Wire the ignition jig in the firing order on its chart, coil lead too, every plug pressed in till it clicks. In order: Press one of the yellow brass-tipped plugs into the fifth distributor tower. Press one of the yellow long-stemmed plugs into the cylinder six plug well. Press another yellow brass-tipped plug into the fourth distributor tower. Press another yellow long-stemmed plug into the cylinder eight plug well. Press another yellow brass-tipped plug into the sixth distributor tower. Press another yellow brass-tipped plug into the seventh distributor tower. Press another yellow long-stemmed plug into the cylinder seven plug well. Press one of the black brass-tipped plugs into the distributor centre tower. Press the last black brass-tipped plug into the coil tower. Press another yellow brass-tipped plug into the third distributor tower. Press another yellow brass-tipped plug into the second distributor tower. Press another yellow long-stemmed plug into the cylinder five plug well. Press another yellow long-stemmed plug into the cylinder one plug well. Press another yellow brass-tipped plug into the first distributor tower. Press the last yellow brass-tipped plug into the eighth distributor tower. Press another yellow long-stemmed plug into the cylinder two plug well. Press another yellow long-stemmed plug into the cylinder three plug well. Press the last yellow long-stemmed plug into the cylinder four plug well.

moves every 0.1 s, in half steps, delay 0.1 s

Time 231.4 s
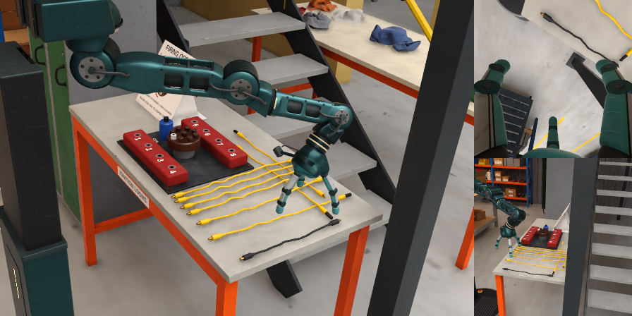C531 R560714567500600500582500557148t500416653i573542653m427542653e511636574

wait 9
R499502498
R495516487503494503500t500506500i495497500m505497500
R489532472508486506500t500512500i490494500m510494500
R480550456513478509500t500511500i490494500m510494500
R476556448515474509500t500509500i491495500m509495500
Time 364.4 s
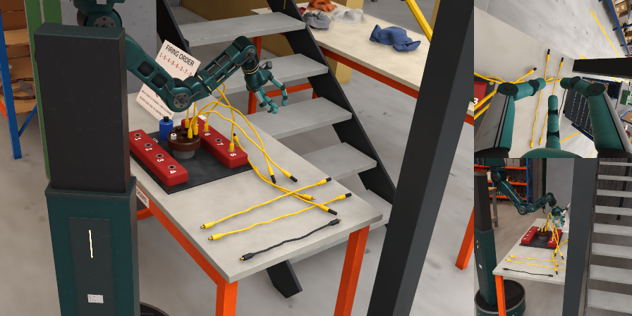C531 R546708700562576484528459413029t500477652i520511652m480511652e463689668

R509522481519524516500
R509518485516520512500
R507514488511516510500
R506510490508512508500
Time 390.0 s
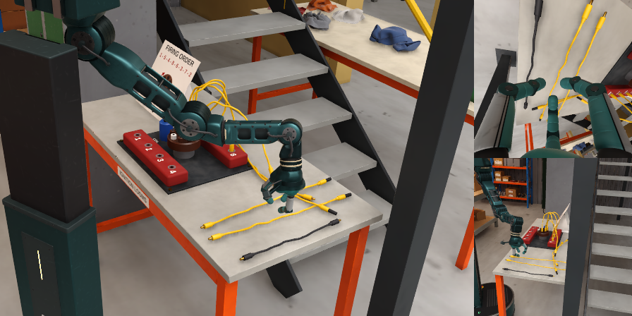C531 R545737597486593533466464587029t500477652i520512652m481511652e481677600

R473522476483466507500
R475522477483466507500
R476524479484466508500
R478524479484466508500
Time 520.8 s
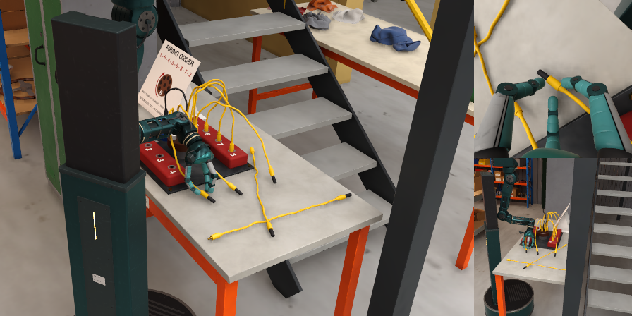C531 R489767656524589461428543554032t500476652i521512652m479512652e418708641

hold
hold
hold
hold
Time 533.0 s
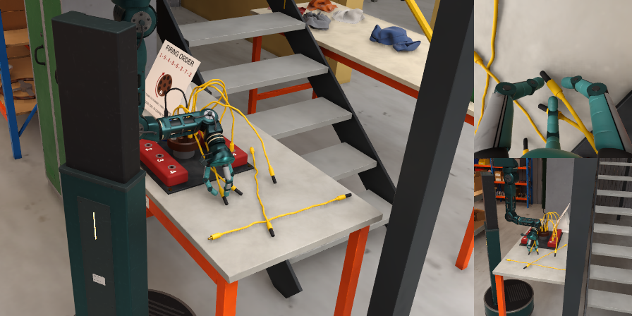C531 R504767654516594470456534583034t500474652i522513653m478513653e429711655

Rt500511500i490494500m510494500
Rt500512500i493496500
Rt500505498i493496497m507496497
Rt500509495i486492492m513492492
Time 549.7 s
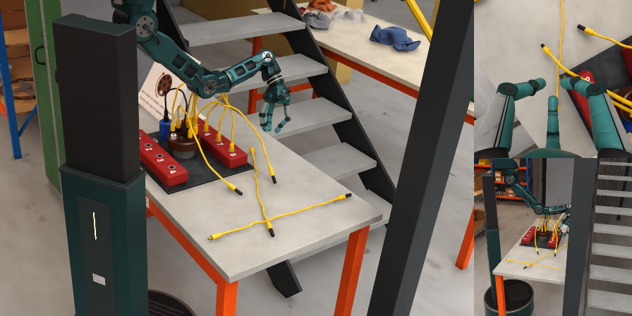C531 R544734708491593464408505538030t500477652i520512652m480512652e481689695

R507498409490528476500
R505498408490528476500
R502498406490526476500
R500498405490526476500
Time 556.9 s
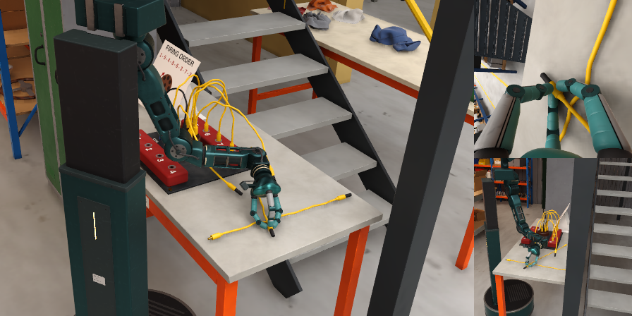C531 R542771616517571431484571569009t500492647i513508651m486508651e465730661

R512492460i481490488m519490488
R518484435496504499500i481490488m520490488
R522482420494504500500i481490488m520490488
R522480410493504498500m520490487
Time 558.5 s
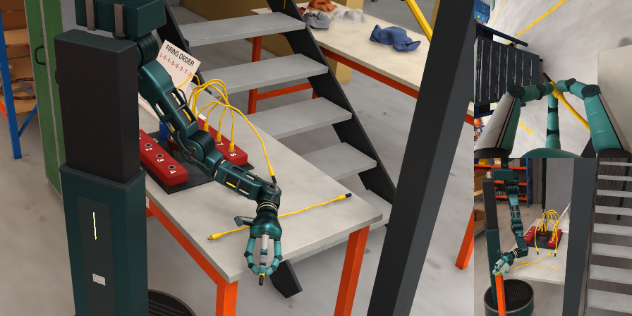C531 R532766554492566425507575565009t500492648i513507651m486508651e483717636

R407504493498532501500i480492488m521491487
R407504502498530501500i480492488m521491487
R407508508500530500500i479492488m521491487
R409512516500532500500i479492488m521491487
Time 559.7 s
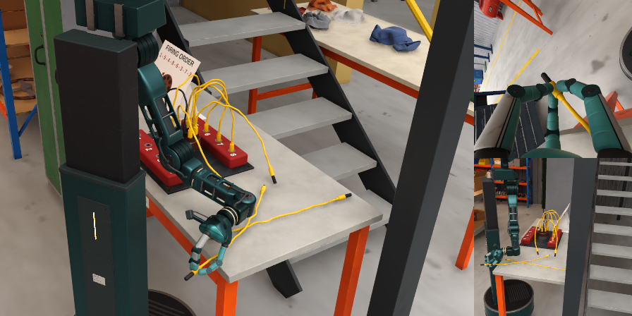C531 R489770559457566438537575554009t500492648i513507651m487508651e467727638

Ri479493488m522492487
Ri479493488m522492487
Ri479493488m522492487
Ri484494491m517494490
Rt500501500i494498498m506498498
Rt500499500i501500500m499500500
Rt500498500
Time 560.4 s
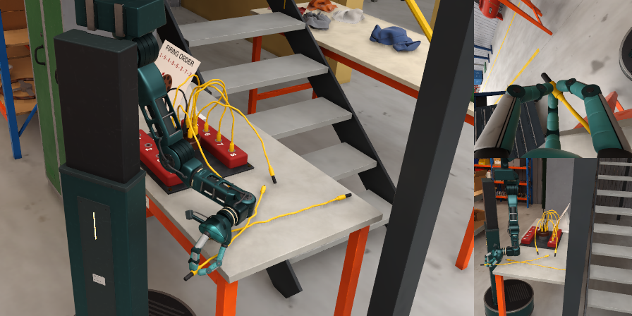C531 R489770559457566438537575554010t500492648i514508651m486508651e467727638

Rt500498500i501501499m499501499
Rt500497500i501501499m499501499
hold
Ri501501500
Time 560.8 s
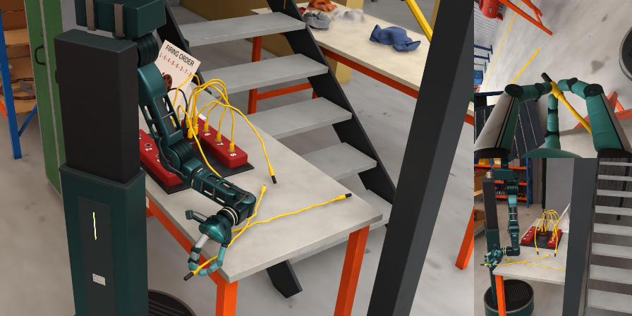C531 R489770559457566438537575554015t500489648i516509651m484509651e467727638

Rt500497501m499500500
Rt500494503i502501501m499501501
R501498502t500493503m498501501
R501492504t500494503i502501502
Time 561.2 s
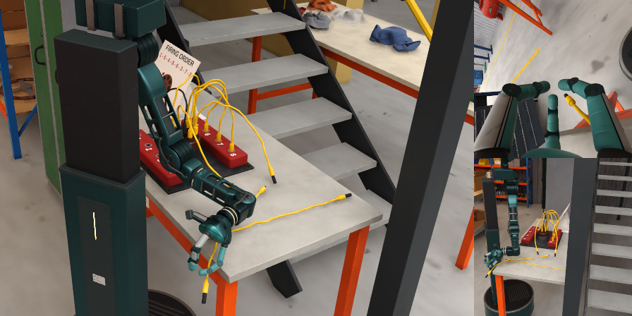C531 R489770559457566438537575554020t500484650i517510651m483510651e467727638

R504484509t500496502m499501501
R507474513
R510466516
R510468516t500499500
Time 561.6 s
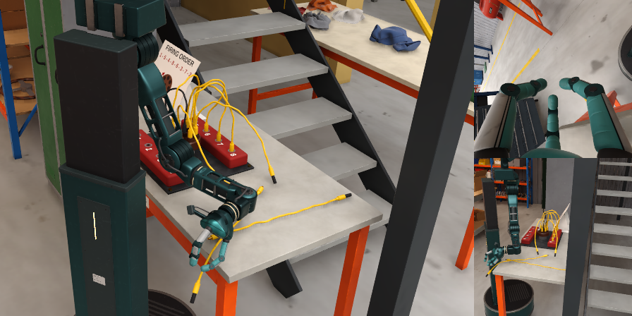C531 R490766561457566438537575554026t500479652i518511653m481511652e466727639

R510472514t500498500i502501500m499501500
R506480509t500498500
R505484505
hold
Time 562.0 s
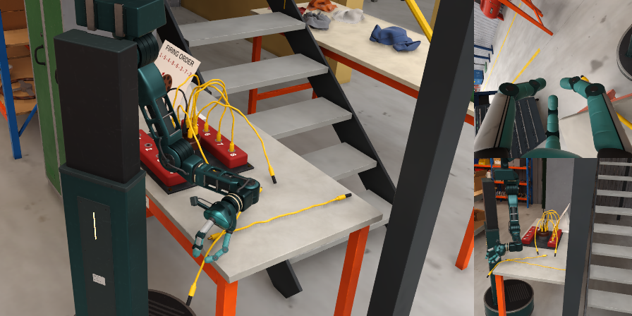C531 R492761564457566438537575554029t500477652i520511653m481511652e466727640

R501496502
hold
hold
hold
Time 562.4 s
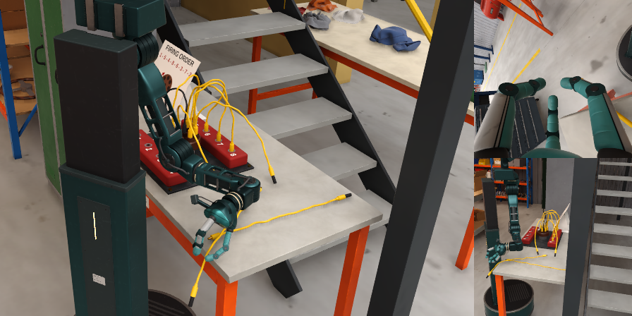C531 R492760564457566438537575554029t500477652i520512653m480511652e466728641

R500498500
R500488500e500488500
R500472500e500470500
R500456500e500456500
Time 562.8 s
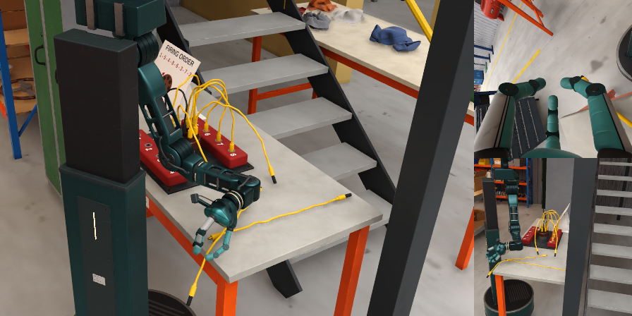C531 R492759564457566438537575554029t500477652i520512653m480511652e466727641

R500446500e500454500
R500446500e498456501
R500452500e500458500
R500458500e500458500
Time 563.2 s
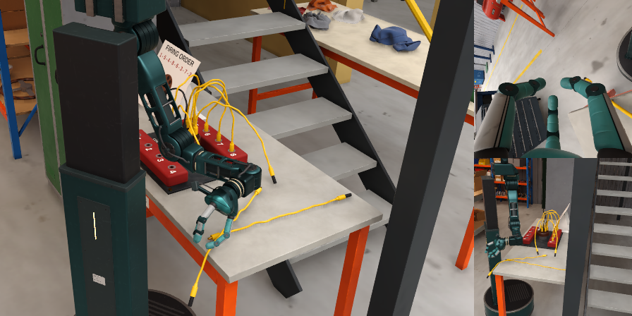C531 R492748564457566438537575554029t500477652i520512653m480511652e466718641

R500460500e500458500
R500458500e500458500
R500458500e500458500
R500464500e500458500
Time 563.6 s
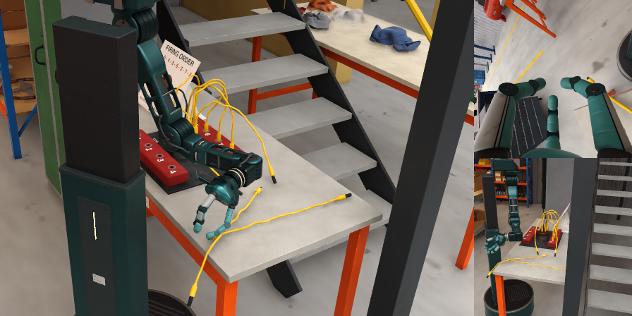C531 R492739564457566438537575554029t500477652i520512653m480511652e466709641

R500478500e502464499
hold
hold
hold
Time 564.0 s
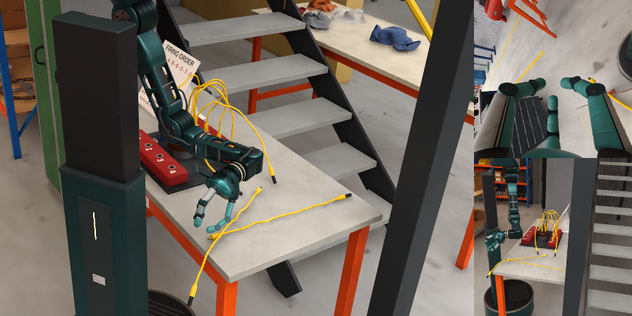C531 R492736564457566438537575554029t500477652i520512653m480511652e466702640

hold
hold
B499500498
B496500491
B491500481
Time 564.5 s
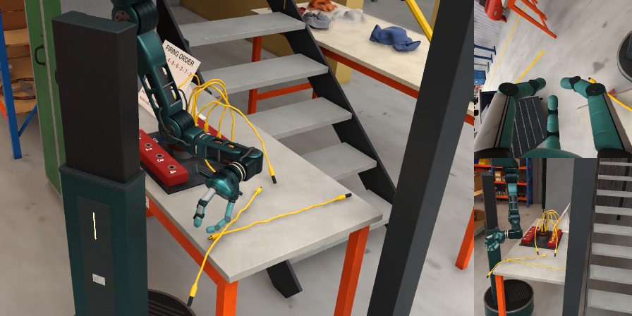C531 R492736564457566438537575554029t500477652i520512653m480511652e466703640

B486500470
R497500495 B482501461
B478501451
B474501443
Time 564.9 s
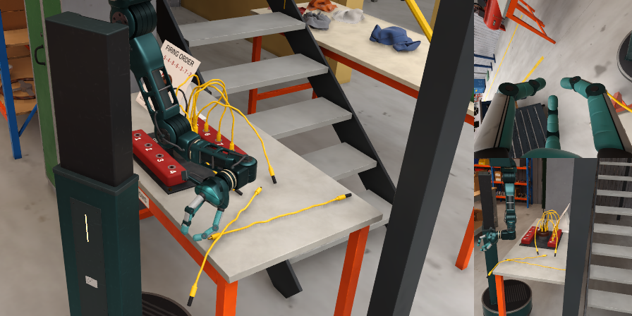C531 R482735552451566442542576550029t500477652i520512653m480511652e464703633

R498500499 B470502436
B467502429
B464502424
B463503421
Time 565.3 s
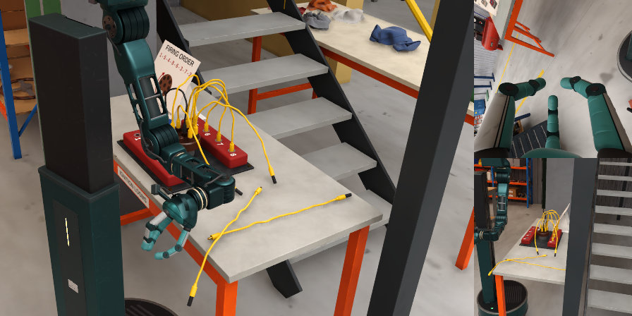C531 R459735532441566453551576542029t500477652i520512653m480511652e456703615

B461503416
B461503415
B460503416
B461503416
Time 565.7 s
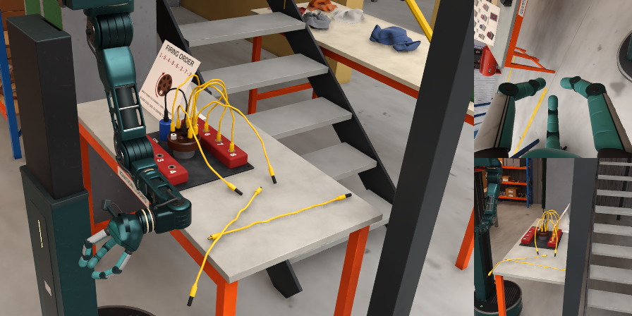C531 R424736513432566468559575528029t500477652i520512653m480511652e442703595

B461503418
B463503421
B465503426
B468502432
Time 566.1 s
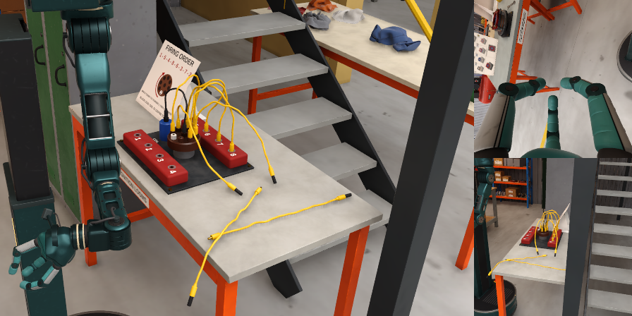C531 R387736503426566485564575514029t500477652i520512653m480511652e423703579

B471502439
B475502446
B479502454
B483501465
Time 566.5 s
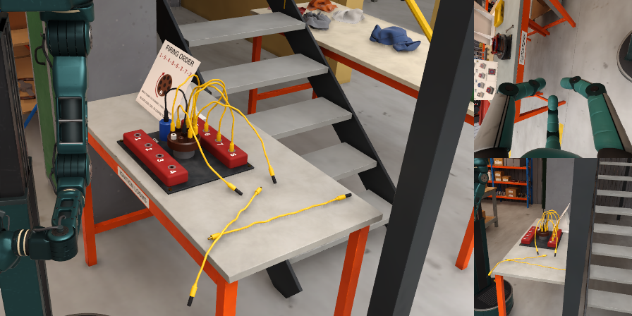C531 R359736502425566498566575502029t500477652i520512653m480511652e407703569

R504500501 B488501475
B492501484
hold
hold
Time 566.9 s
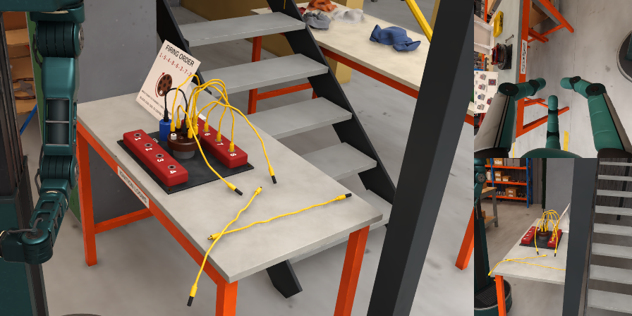C531 R348736503425566503566575498029t500477652i520512653m480511652e399703566

hold
hold
hold
R502502501 B500500500
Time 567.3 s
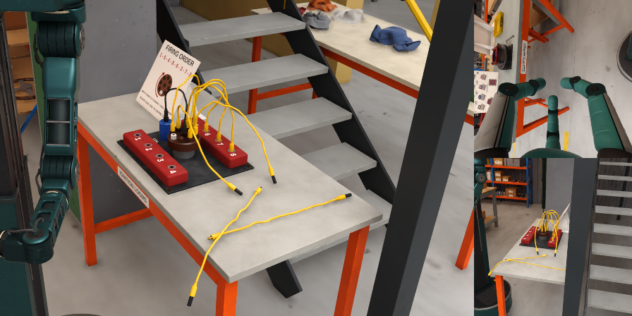C531 R349736503425566503566575498029t500477652i520512653m480511652e399703566

R523506508505492503500
R550514516508484506500
R577520525511474510500
R594524533515468510500
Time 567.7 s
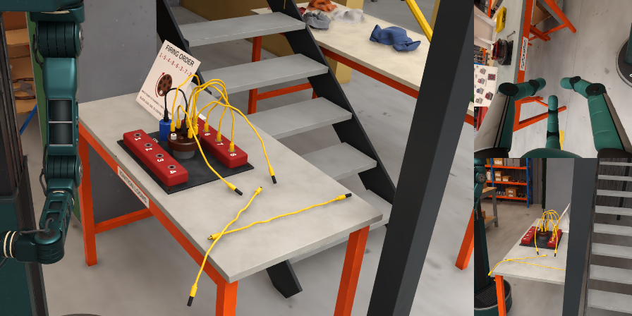C531 R355737504423563499563577506029t500477652i520512653m480511652e400704569

R599526540518466512500
R597526539515466510500
R595524537515464510500
R593522538515464509500
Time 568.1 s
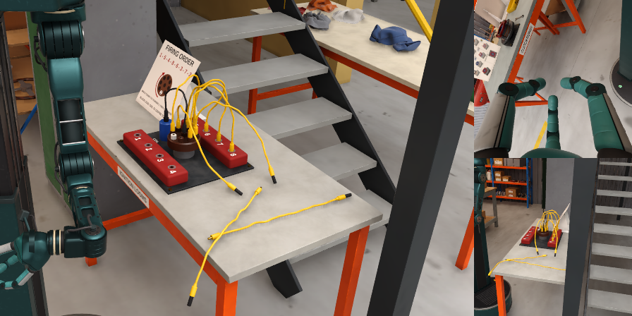C531 R375742512419558486552580529029t500477652i520512653m480511652e404708582

R591520540515464509500
R590520543515464509500
R587520541515464509500
R587520541515462509500
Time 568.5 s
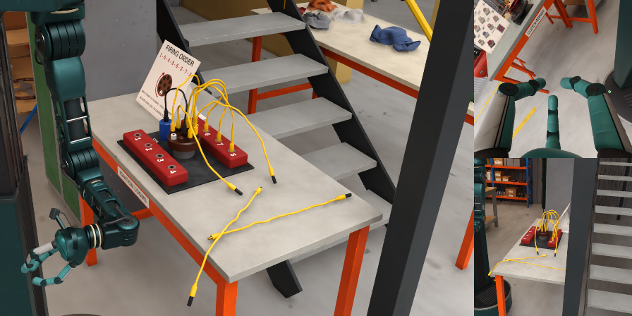C531 R394746520421554471536579549029t500477652i520512653m480511652e405710592

R585518542515462509500
R583518542517464510500
R583518542515464509500
R586518544515464509500
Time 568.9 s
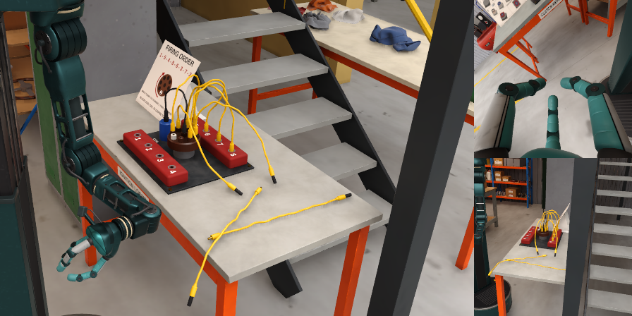C531 R412750528427552456515575564029t500477652i520512653m480511652e404710597

R584516544515464509500
R584516546517464508500
R584516546517462508500
R585516548515462509500
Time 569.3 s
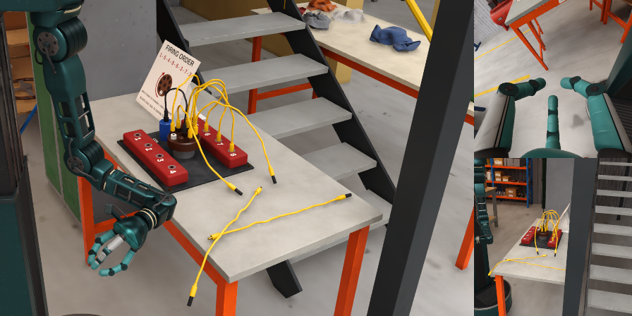C531 R429753537437552443492569572029t500477652i520512653m480511652e406710599

R583516549515464509500
R584516550515464509500
R584514552515464509500
R584514552515462509500
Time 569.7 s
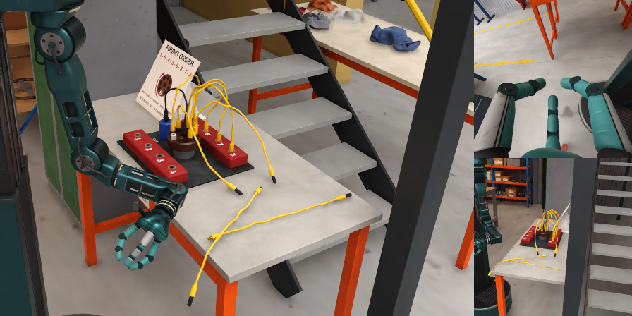C531 R447756547449554433468561573029t500477652i520512653m480511652e409710601

R582514553515462509500
R580514553515462509500
R578514554515464509500
R578514552515464509500
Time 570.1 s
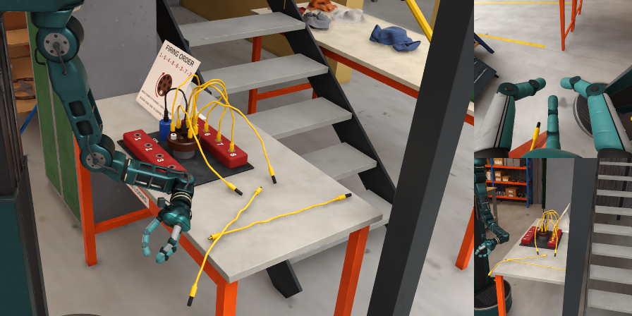C531 R464759558464558427446551567030t500477652i520512653m480511652e414709604

R575514551515462509500
R571514550515462509500
R567516549515462509500
R561514544513464509500
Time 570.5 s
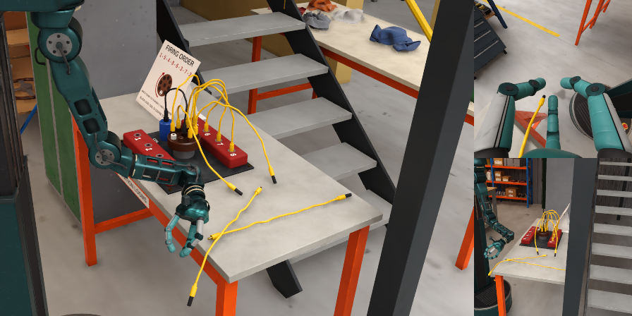C531 R479762569480563425426541554030t500477652i520512653m480511652e418708607

R548514533510466508500
R533512522506472509500
R517508510504480507500
R509504504502486506500
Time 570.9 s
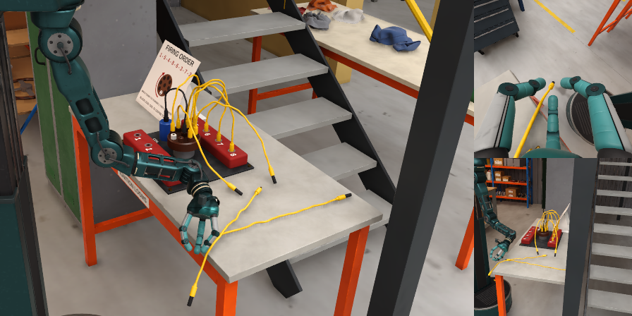C531 R489765575492566426413532538030t500477652i520512653m480511652e419707609

R502504499501492504500
hold
R499500498500498500500
hold
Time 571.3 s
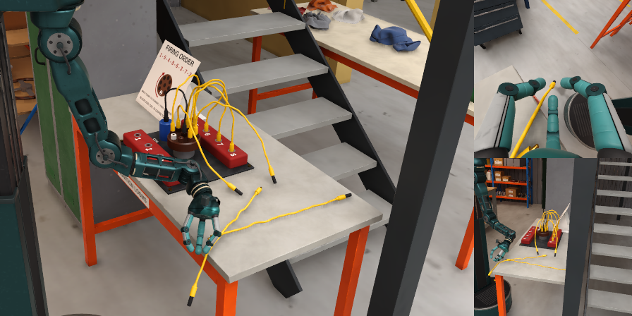C531 R490766575494567426411530534030t500477652i520512653m480511652e418708608

hold
hold
R498498494507500496500
R495496487515498494500
